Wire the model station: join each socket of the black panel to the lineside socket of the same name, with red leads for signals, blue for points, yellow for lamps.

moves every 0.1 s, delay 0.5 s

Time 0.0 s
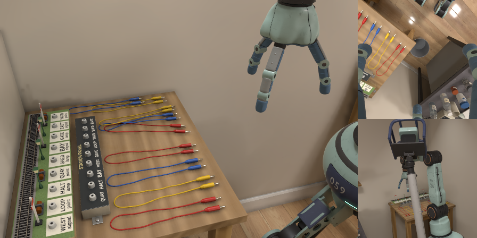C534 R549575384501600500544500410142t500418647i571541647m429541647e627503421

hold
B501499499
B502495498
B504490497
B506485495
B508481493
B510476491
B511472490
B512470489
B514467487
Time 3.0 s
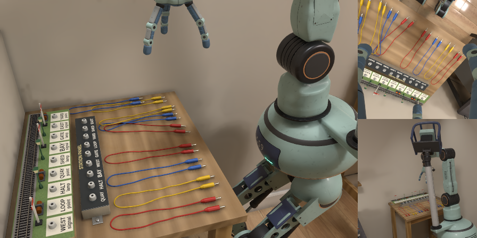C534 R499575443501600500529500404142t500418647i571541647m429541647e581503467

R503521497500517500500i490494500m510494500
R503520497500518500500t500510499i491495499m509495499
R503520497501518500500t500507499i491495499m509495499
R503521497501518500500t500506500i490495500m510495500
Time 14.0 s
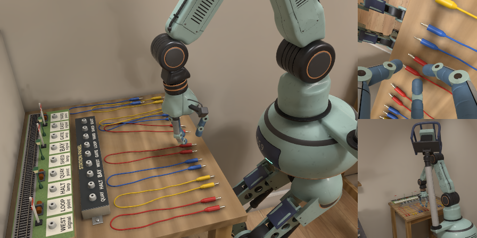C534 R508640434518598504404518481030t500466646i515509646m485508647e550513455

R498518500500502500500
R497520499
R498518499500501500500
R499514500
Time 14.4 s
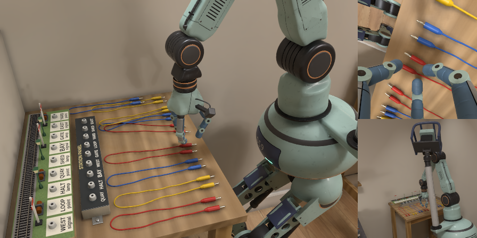C534 R508640434504600500402504481030t500466646i515509646m485508647e556510457

R500511500
R500508500
R500506500
R500504500
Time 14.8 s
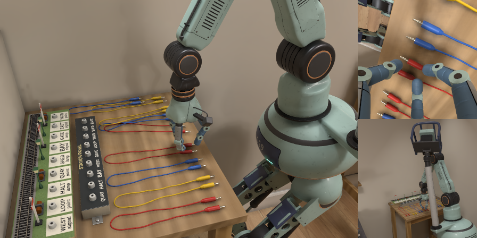C534 R507647434504600500402504483030t500466646i515509646m485508647e550513455

R500503500
hold
hold
hold
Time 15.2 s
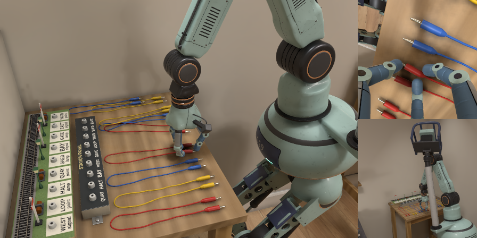C534 R507651434504600500402504483030t500466646i515509646m485508647e546515453

Ri499499500m501499500
hold
hold
Ri499499500m502500500
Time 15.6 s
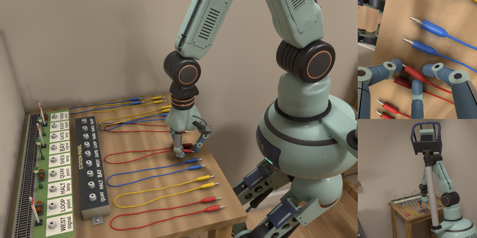C534 R507652434504600500402504483030t500466646i515509646m485508646e546516453

hold
Ri499499500
Ri499499500
Rm501499500
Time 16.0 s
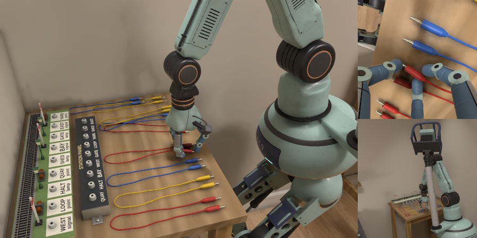C534 R507652434504600501402504483028t500466646i514509646m486508646e546516453

Ri499498500
hold
Rm501498500
hold
R500501500501500499500
R500500500502500492500m500499500
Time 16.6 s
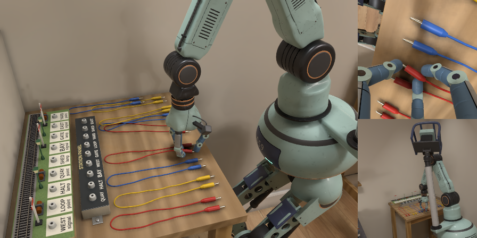C534 R507652434504600500402504483027t500466646i513508646m487508646e546516453

R499500500502500484500
R497500500503500481500
R497500500503500481500
R498500500503500481500
R498501499503501481500
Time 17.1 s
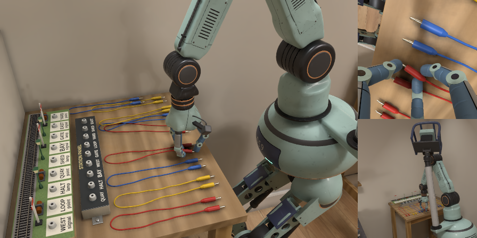C534 R507652434505600501402505483026t500466646i513507647m488507647e545516452

R498501499503501480500
R498501500503500480500
R498501500503500481500
R498501500503500483500
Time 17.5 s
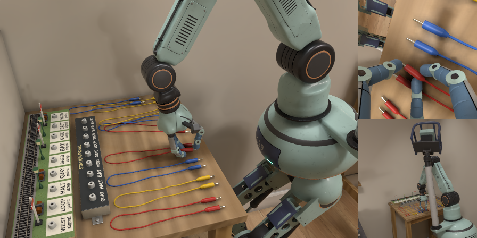C534 R507652434530595505406531484025t500466646i513506646m488506646e536523450

R499501500502500489500
hold
R500500500500500499500
hold
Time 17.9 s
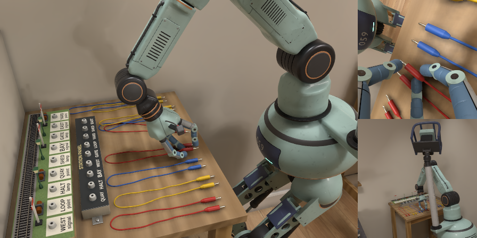C534 R507652434557582509419558486025t500466646i513506646m488506647e524534447

hold
hold
Rt500502500i498500500m503500500
Rt500504500i495499500m504499500
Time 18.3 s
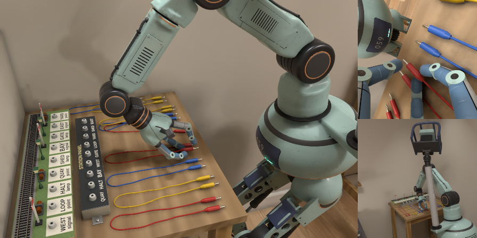C534 R506651434570571512430570488025t500466646i513506646m488506647e518542446

Rt500504500i498500500m502500500
Rt500504500i500501499m500501499
Rt500504500i500501499m500501499
Rt500504500
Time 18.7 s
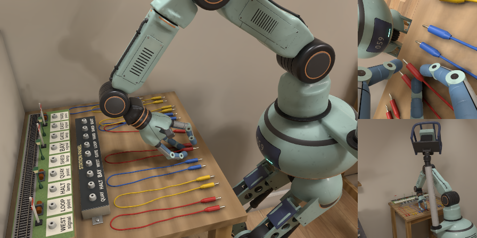C534 R506651434570571512430571488025t500466646i513506646m488506647e517543446

Rt500504500
Rt500504500
Rt500504500
Rt500504500
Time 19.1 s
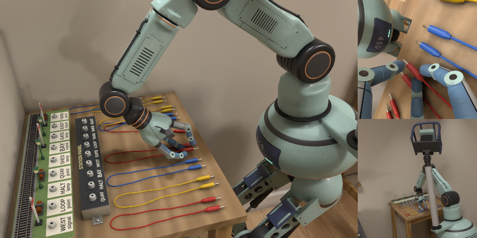C534 R506651434570571512430571488022t500470646i512506647m488506647e517543446

Rt500504500
Rt500504500
Rt500504500
Rt500504500
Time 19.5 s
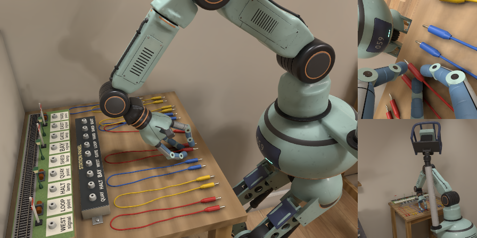C534 R506651434570571512430571488019t500475646i513507647m488506647e517543446

Rt500504500
Rt500504500
Rt500504500
Rt500504500
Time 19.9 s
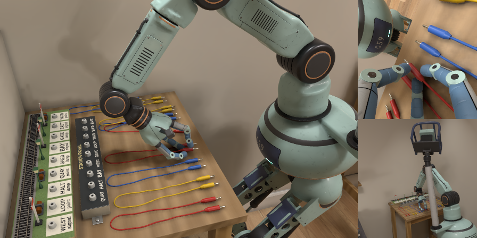C534 R506651434570571512430571488016t500480646i513507647m488506647e517543446

Rt500504500
Rt500502499i496498498m504498498
Rt500506497i490495495m510495495
Rt500509495i485492492m515492492
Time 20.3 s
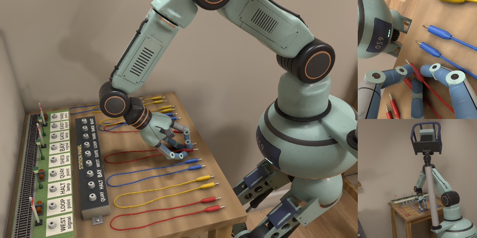C534 R506651434570571512430571488013t500484646i513507647m488506647e517543446

Rt500509495
R501499500500500503500
R502499500499500507500
R502498501498500510500
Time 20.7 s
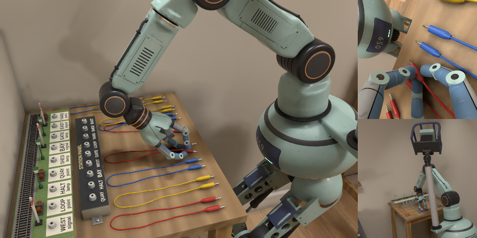C534 R506651434570571512430571488010t500488646i512507647m488507647e517543446

R503497501498500512500
R504496500498500514500
R504494500498500516500
R505493501497500516500
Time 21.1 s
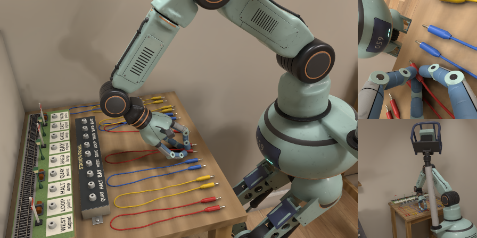C534 R506651434569572512429570488006t500490645i511505646m490505646e518542446

R506491501497500516500
R506489501497500516500
R505488501497500517500
R504486500497500518500
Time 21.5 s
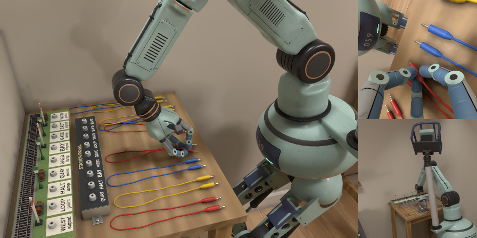C534 R507650434555583509418556486006t500490645i511506646m490505646e526532448

R503486500498500518500
R502490500498500513500
R501495500
R500499500
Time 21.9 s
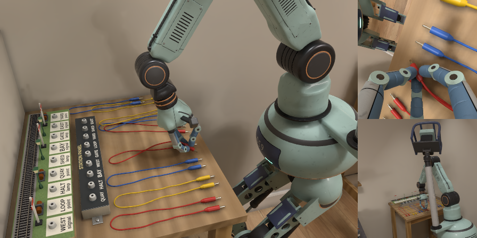C534 R509647435533594505407534484006t500490645i511505646m490505646e539520451

hold
hold
R486495495500502504500
R470490489500505509500
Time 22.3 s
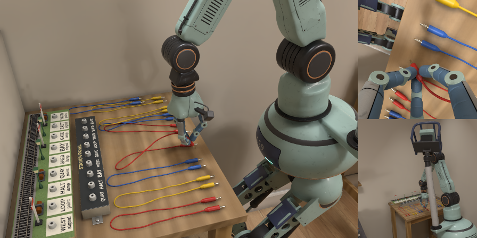C534 R510642435509600501402509483006t500490645i511505646m490505646e553512456

R461487485499506511500
R457485484499507512500
R455484483499507514500
R455484482499507514500
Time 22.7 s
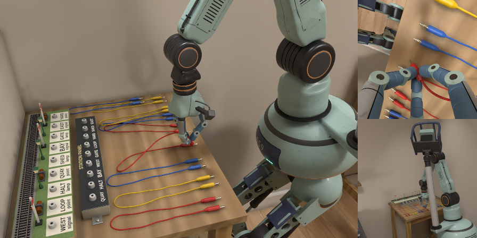C534 R510642435509600501402509483006t500490645i511505646m490505646e554511456

R455485482500508514500
R453486483500508514500
R453489483501507514500
R452492483501507514500
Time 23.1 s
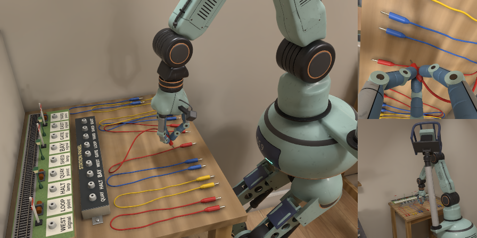C534 R496637430496600500401496491006t500490645i511505646m490505646e552512455

R454496482501506512500
R457500480501505510500
R471504476501503506500
R489508474
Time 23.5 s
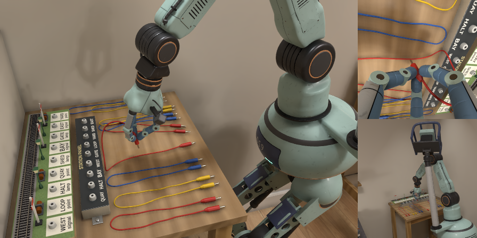C534 R473630421473596501404473504006t500490645i511505646m490505646e549514451

R499511481
R502513490
R501509497
hold
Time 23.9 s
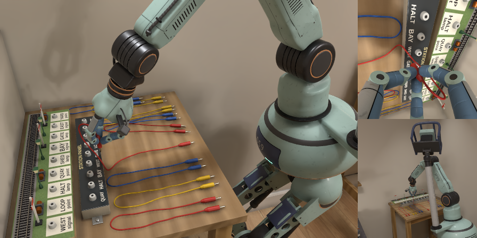C534 R452627412457590506411457512006t500490645i511505646m490504646e540521445

hold
hold
R500500500
hold
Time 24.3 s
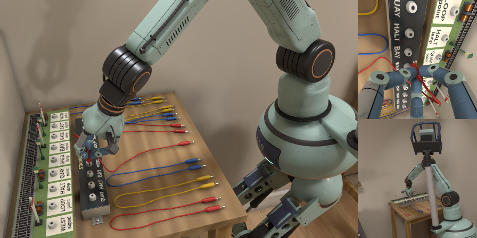C534 R449631404456589507411455512006t500490645i511505646m490504646e536526439

hold
hold
hold
hold
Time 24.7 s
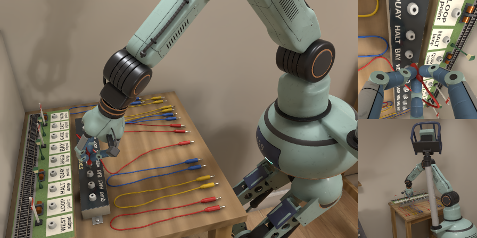C534 R449633404456589507412455512006t500490645i511505646m490504646e536526439

R500501500
R499503499
R498506498501500500500
R498506498
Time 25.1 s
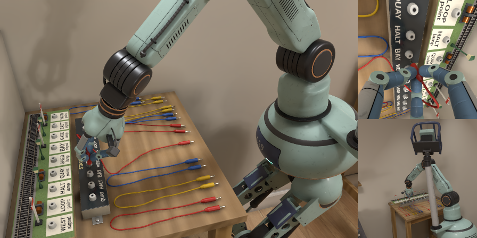C534 R449633404456589507412455512006t500490645i511505646m490504646e536526439

R499505499
hold
R499502501
R499502502i485494492m514494492
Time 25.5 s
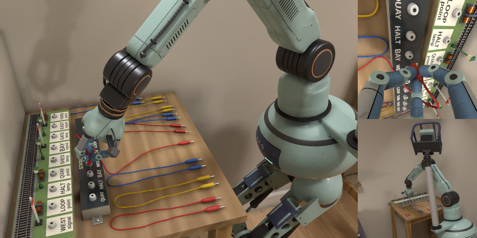C534 R449633404456589507412455512006t500490645i511505646m490504646e535527439

hold
R500502500
R500503500
R500502500
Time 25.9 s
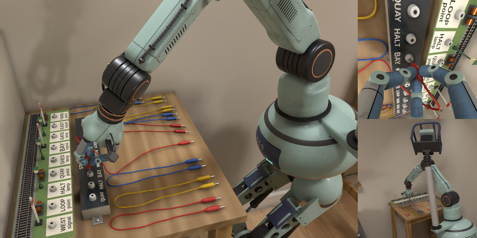C534 R449635403456589508412455512006t500490645i511505646m490504646e534528438

hold
hold
R500503500
R500505500
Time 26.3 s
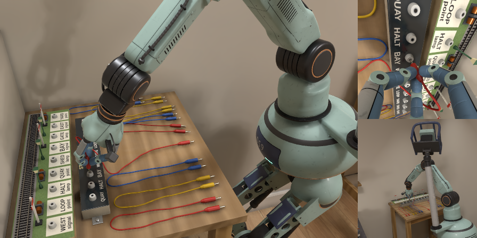C534 R449636404456589508412455512006t500490645i511505646m490504646e534528438

R500506500
R500507500
R500506500500500499500
hold
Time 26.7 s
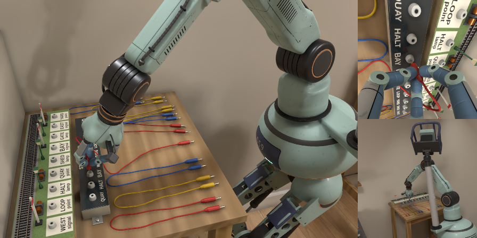C534 R449636404456589508412455512006t500490645i511506646m490504646e534529438

hold
R500501500t500504498i489494494m511496494
R499500501500500499500t500501499i496498498m504498498
R498497502499500493500t500499500i501501500m499501500
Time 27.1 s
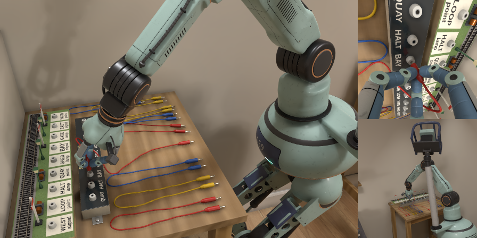C534 R449638404455589508412455512006t500491644i510506646m490505646e533529438

R497495501498500486500t500498500i502502500m498501500
R496493500497500483500
R496492500496500482500
R497493500496500482500m499501500
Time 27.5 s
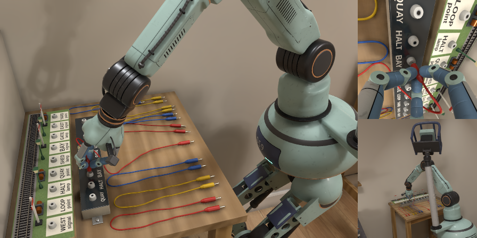C534 R449638404456589508411455512006t500491644i510506646m490505646e533529438

R497494500496500483500m499501500
R498496500498500490500t500498501i501500500m499502500
Rt500496501
Rt500496502
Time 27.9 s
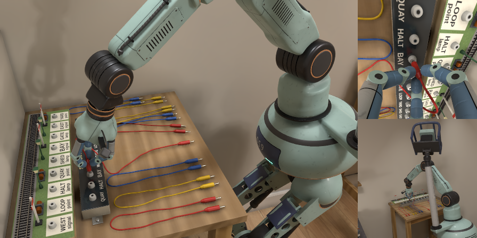C534 R448636404472596505405472513010t500488645i513507646m488505646e530532439

Rt500497501
Rt500503501i497498501m503498501
R500501500t500504500
Rt500505500i496498500m504498500
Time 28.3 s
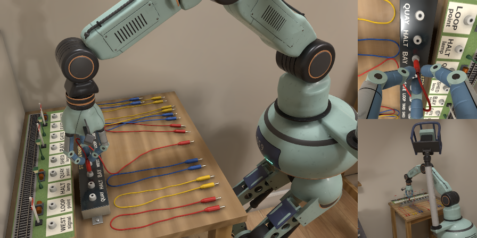C534 R447634404494600501401494514012t500488645i513508646m487506646e523539439

Rt500504498i494497497m506497497
R500501500t500516491i479488486m521488486
R500503500t500507497i491495495m509495495
R500506500t500505498i492496496m507496496
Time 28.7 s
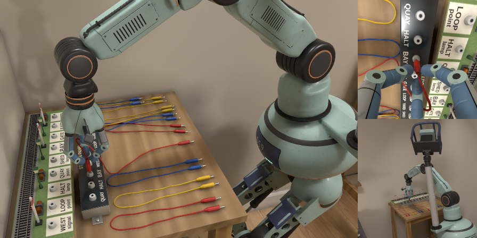C534 R448634404495600501401495514015t500485646i513508646m487507646e523539439

R500509500t500502499i496498498m504498498
R500511500
R500513500500500499500
R500515500i495497498
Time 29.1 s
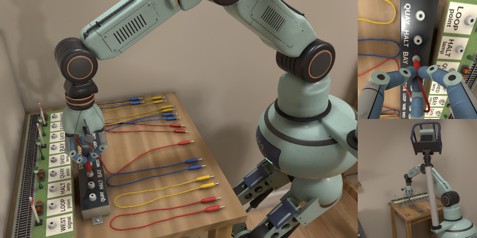C534 R448634404495600501401494514003t500490646i508505646m492505645e523539439

R500516500t500504499i494497498m506497498
R500515500t500505498i493496497m507496497
Rt500506498i491495496m508496496
Rt500507497i490494495m510495495
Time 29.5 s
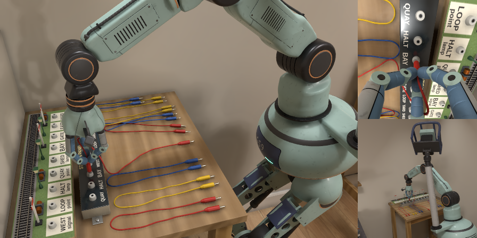C534 R448635404494600501401494514001t500491645i508504645m493504644e523539439

Rt500508497i489493494m511494494
Rt500509496i488493493m512494494
Ri487492493m513493493
Rt500510495i487492492m513493492
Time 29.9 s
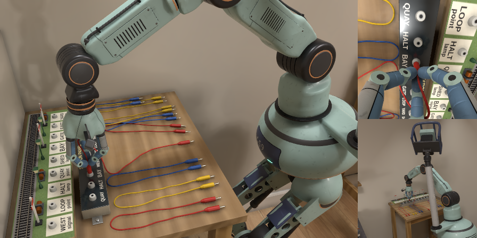C534 R448637403494600500401494514002t500491645i508505645m492504645e522540439

R500507501t500507497i490494495m509495495
R500501501t500499500i498498499m502499499
R500494501t500494501i504502501m495503501
R500488500t500494502i505503501m494504502
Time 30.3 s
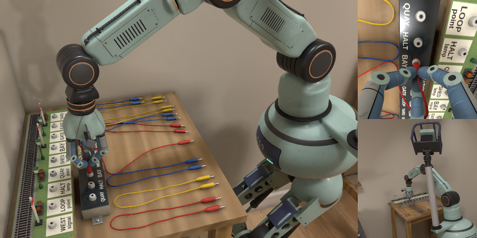C534 R448637403494600500401494514002t500491645i508505645m492504645e522540439

R500489500t500495501i506503501m494504502
Rt500498501i503502501m497502501
Ri501500500
hold
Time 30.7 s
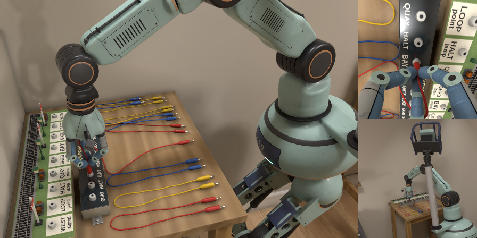C534 R448637403495600500401495514002t500491645i508505645m492504645e522540439

Rt500491500i501501500m498501500
Rt500482500i501501500
hold
hold
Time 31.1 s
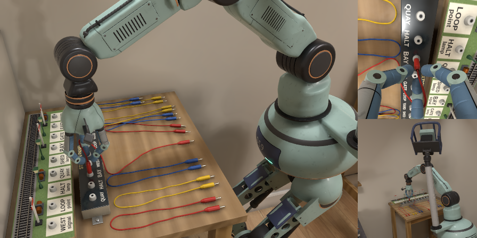C534 R448633404495600501401495514015t500484647i514508647m487508646e523539439

hold
hold
hold
hold
hold
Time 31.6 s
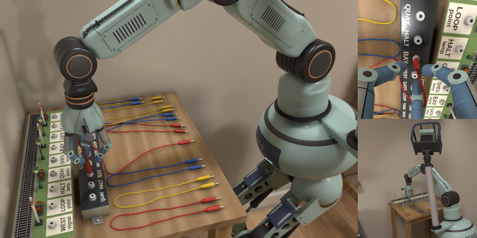C534 R448633404495600501401495514027t500470647i514509647m485509646e523539439

hold
R501485502
R504472505
R518476514500497500500
R533488523500494499500
R541498527500493498500
R543505529500492497500
R542510529500491497500
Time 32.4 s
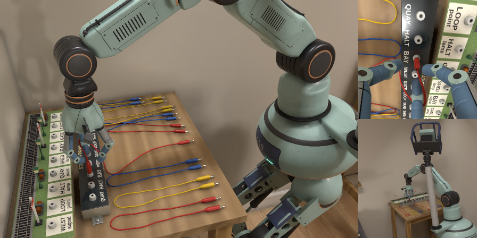C534 R448631404495600501401495514029t500466647i515509647m485509646e524538440

R540513527500491497500
R539514528501491497500
R539514528501491498500
R540515528501491498500
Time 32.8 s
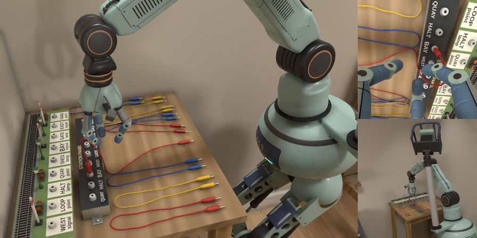C534 R460625413496600500400496507029t500466647i515509647m485509646e534525446

R540515528501491497500
R538515527501491497500
R535514525501492498500
R529511520500493498500
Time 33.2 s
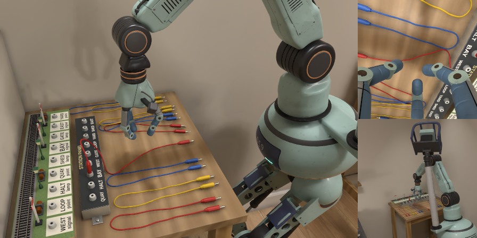C534 R478630425499600500400499493029t500466647i515509647m485509646e544517452

R522508515500495498500
R512504508
hold
hold
